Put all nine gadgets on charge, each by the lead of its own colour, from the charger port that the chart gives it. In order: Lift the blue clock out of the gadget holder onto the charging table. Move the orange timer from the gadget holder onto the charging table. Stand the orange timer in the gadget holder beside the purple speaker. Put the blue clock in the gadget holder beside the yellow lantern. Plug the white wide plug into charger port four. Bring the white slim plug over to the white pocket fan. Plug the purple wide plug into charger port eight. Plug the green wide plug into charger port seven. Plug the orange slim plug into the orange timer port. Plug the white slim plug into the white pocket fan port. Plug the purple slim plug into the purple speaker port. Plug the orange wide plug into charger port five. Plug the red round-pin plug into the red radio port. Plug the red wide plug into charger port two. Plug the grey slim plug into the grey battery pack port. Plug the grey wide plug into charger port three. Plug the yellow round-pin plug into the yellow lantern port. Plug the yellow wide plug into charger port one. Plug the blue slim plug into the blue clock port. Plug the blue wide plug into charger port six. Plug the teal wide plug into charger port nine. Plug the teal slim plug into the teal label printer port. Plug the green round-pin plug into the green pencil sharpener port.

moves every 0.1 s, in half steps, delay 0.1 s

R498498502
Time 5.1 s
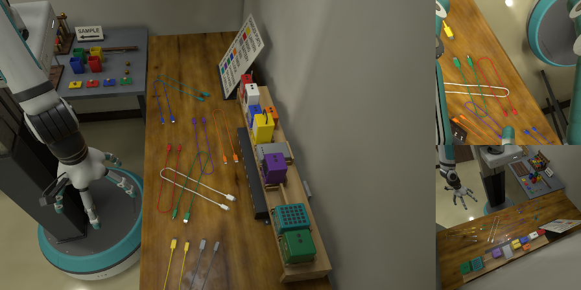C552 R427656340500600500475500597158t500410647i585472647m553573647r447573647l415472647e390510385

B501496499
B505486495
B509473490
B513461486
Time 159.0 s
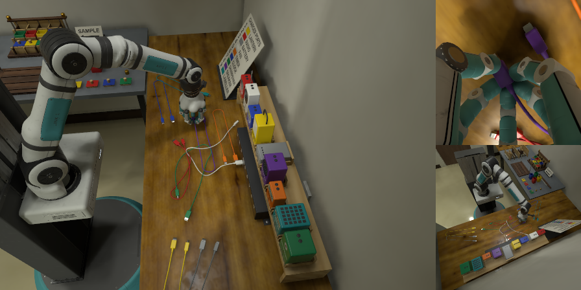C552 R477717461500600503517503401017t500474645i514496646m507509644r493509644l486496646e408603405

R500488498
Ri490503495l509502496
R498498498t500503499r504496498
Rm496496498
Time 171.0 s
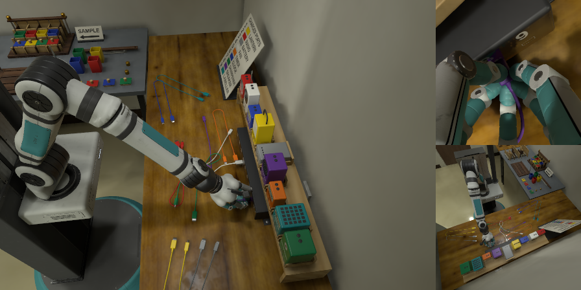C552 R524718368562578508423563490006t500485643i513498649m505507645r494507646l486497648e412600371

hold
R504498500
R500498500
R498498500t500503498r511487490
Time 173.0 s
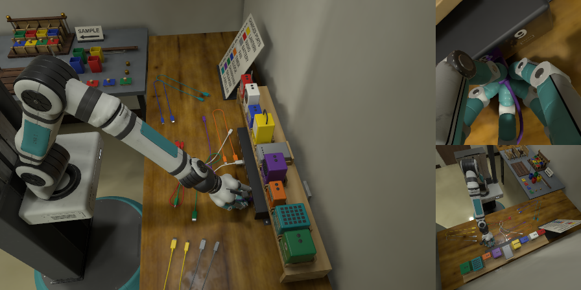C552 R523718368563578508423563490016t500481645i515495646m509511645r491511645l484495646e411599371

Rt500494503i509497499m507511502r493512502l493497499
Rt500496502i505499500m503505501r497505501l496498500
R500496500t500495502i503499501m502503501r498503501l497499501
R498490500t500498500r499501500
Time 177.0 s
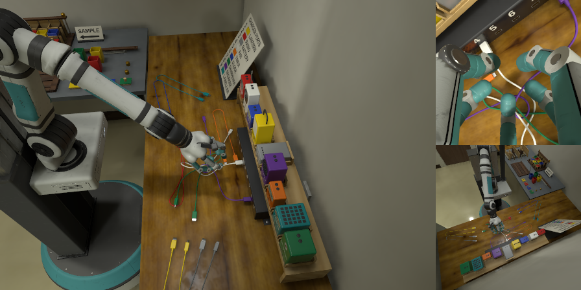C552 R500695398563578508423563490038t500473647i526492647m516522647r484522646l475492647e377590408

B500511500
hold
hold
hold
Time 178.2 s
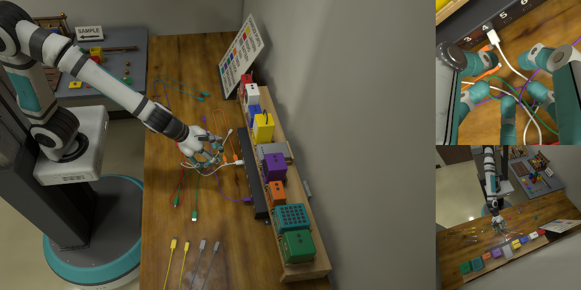C552 R497695396561579508425561474048t500467647i530490647m519526647r481526646l470490647e376590410

R483498468458446501500
R485500470458442503500
R489500472460442503500
R489500474462442503500
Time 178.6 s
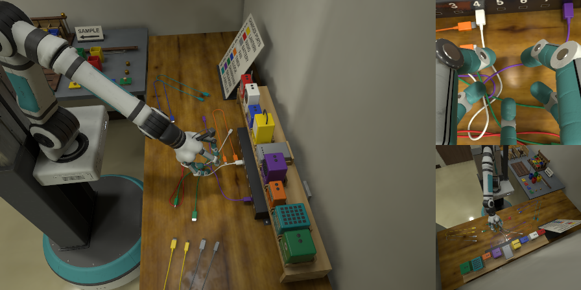C552 R494695390557582509446545429052t500466647i532490647m520527647r480527647l468490647e376590409

R489498476462442503500
R489498478462440501500
R489498478464440501500
R489498478464440503500
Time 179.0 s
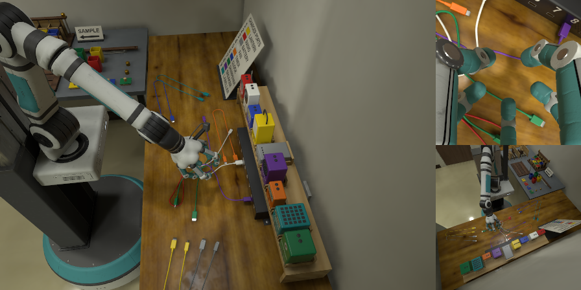C552 R492695385552585509485520403052t500466647i532490647m520527647r480527647l468490647e377590409

R491500480466438503500
R491500480466438503500
R491500480468438503500
R491498480468438503500
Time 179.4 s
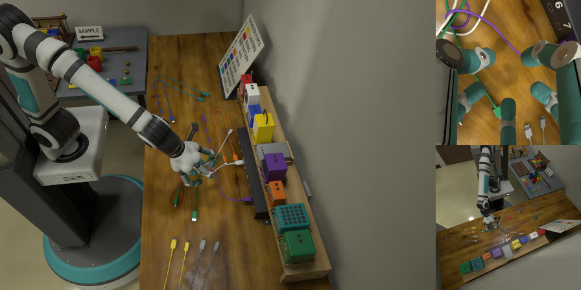C552 R489695380545589510531494405052t500466647i532490647m520528647r480527647l468490647e379590407

R491498480470438503500
R491498480472436503500
R491500480472436503500
R491500480472436503500
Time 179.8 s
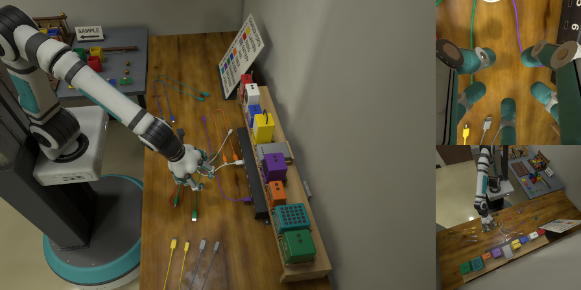C552 R487695376538592510571477434052t500466647i532490647m520528647r480527647l468490647e381590406

R491500480474436505500
R491500480476436505500
R491500480476434505500
R489502480476434505500
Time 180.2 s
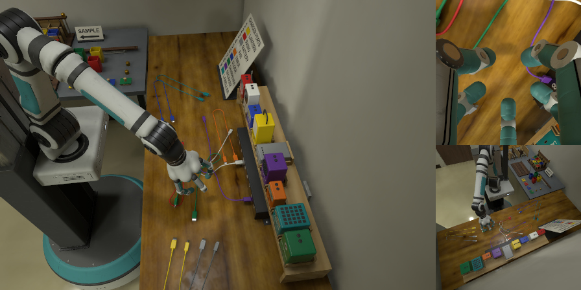C552 R485696372530595509594472481052t500466647i532490647m520528647r480527647l468490647e383591404

R491502480478434505500
R491502480482432508500
R491504478482432508500
R489506476484432508500
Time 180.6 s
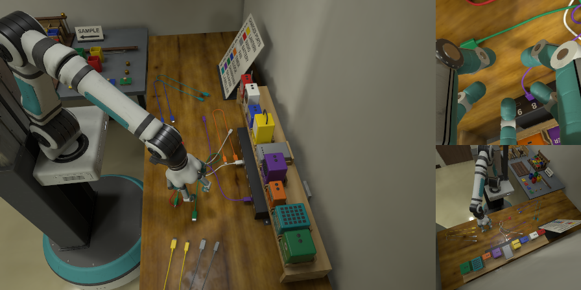C552 R483697367521597508591477534052t500466647i532490647m520528647r480527647l468490647e387592402

R489510478486432510500
R489514478488432510500
R489520478490432512500
R491524478492436512500
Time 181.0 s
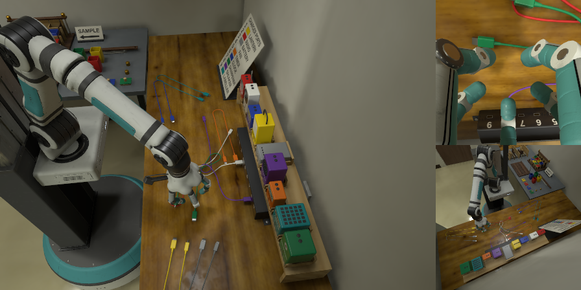C552 R480700362510599507563488577052t500466647i532490647m520528647r480527647l468490647e392594399

R492530482496452510500
R492530484498470506500
R494518492500486504500
R496504498
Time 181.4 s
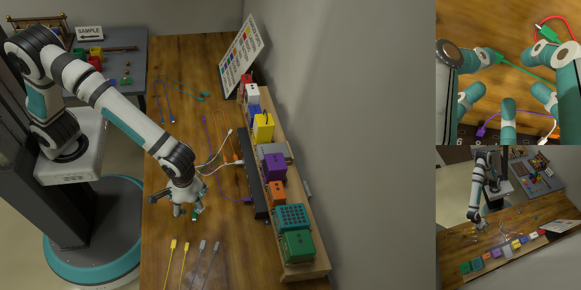C552 R479706359503600507542493591052t500466647i532490647m520528647r480527647l468490647e397596396

hold
hold
R502500500498490498500
R508500500500476498500
R512498502500464500500
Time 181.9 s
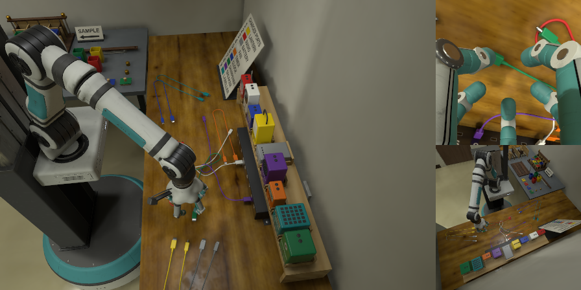C552 R480706359503600506536493593052t500466647i532490647m520528647r480527647l468490647e398596396

R514498502500456500500
R514498500500460500500
R512498500500470500500
R506498500500484500500
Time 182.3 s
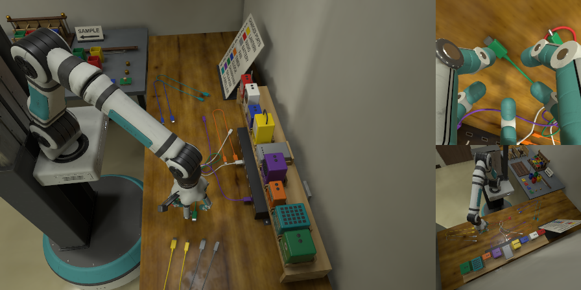C552 R483706359500600507506493600052t500466647i532490647m520528647r480527647l468490647e401598395

hold
hold
R498522502492500500500t500502500i498501500m499498500r501499500l502500500
R498544502486498500500t500503499i496501499m498496499r502497499l504501499
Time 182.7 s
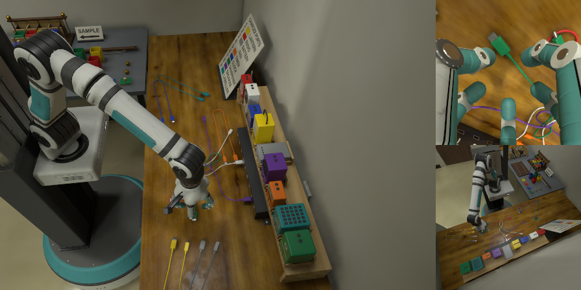C552 R483708359500600505504495600051t500466647i532490647m519527647r480527647l468490647e402598395

R498546502490498500500t500511496i485505494m491487494r509488494l515505494
R498538500t500501500i499500500m499499500r501499500l501501500
R496530500t500506498i492503497m495493497r505493497l508503497
R498520500t500496502i506498503m504505503r497505503l494498503
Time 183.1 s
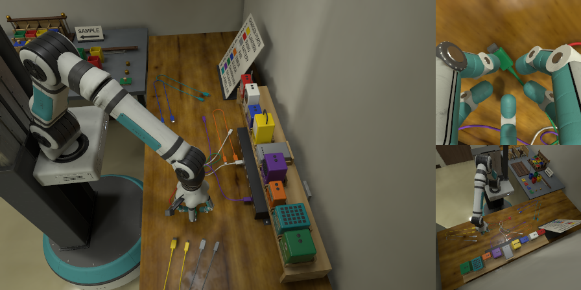C552 R483716359500600500503500600037t500472645i525492644m515521644r485521644l475492644e405600395

R498514500
R498512500
R498508500r498502501
R498506500
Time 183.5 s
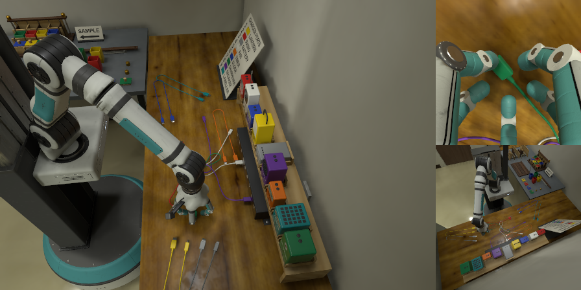C552 R483720359500600500503500600044t500469646i529491647m518524646r483525646l471491646e406600394

R498508500
R498510502500500500500
hold
hold
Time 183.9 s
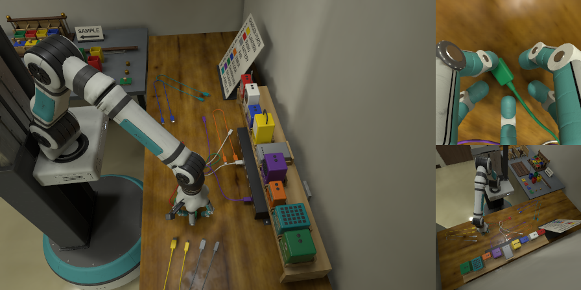C552 R483720359500600499503501600045t500470646i529491647m518524647r482525646l471491647e406601394

Rt500499501
hold
Rt500498501i498501500m499499500r501499500l502500500
Ri495502500m497496500r503496500l505501500
R498510502502500500500
Ri495501500m497496500r503496500l505502500
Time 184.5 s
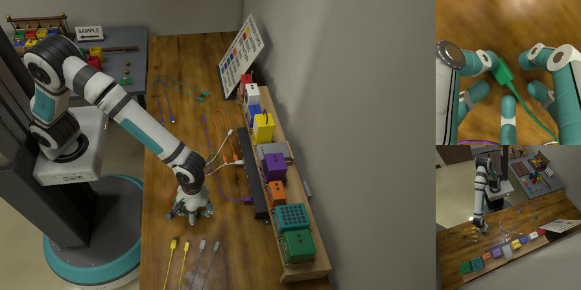C552 R483720359501600499503501600041t500470646i526492647m516522647r484522647l474491647e406601394

Ri495501500m497496500r503496500l505502500
Ri495501500m497496500r503496500l505502500
R498504500500500500500i495502500m497496500r503496500l505502500
Ri495502500m497496500r503496500l505502500
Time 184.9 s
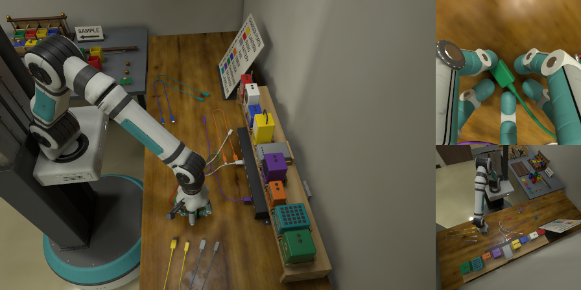C552 R483721359500600499503501600035t500469646i521493647m513518647r487518647l479493647e406601394

R498504502i495502500m497496500r503496500l505502500
R498504502500500500500i495502500m497496500r503496500l505502500
Ri495502500m497496500r503496500l505502500
Rt500501500i498501499m499499499r501499499l502500499
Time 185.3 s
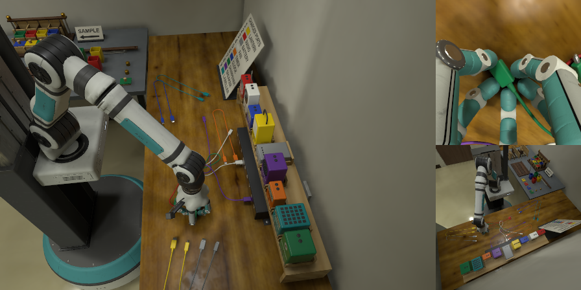C552 R483721359500600498503502600027t500468646i515495647m510513647r490513647l485495647e406601394

R498506500500500502500i498500498m499499499r501499499l502500498
hold
R498504502500500500500
hold
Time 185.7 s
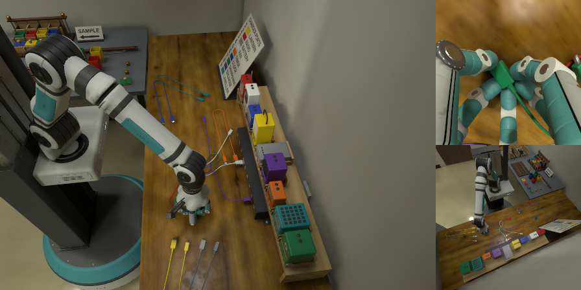C552 R483721359500600497503503600025t500469646i515496646m509512646r491513646l485496646e407601395

hold
R498496502t500503499i494501498m498497498r502496498l506501498
R498488502t500505498i492502496m496494496r504494496l508501496
R498482500t500506498i491502496l508501496
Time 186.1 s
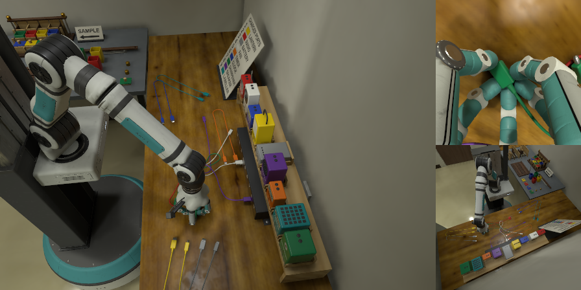C552 R483721359500600497503503600022t500470646i514496646m508511645r492511645l486496646e406600395

R498478500l509502495
R498478500m497496498
R498480500r503496498
R498488500t500502500i491502495
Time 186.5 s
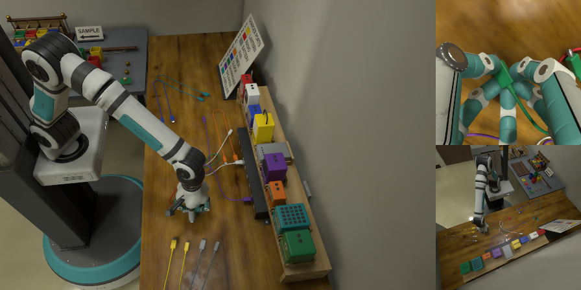C552 R483716359500600497503503600017t500474644i514496646m507509644r493509644l486496646e404599396

hold
hold
Rt500503499i490503495m496496497l510503495
Rt500502499i491502496m497497498r503497498l509502496
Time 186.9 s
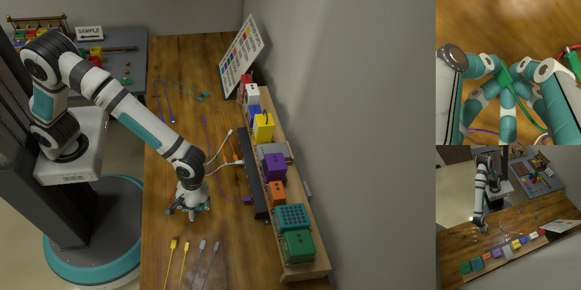C552 R483716359500600497503503600016t500474645i514496646m507509644r493509644l486496646e404599396

R498496500t500501500i493502497m498498499r502498499l507502497
Rt500499501i494501498m499499500r501499500l506501498
R498496500i495501498r501500500l505501498
Rm499500500
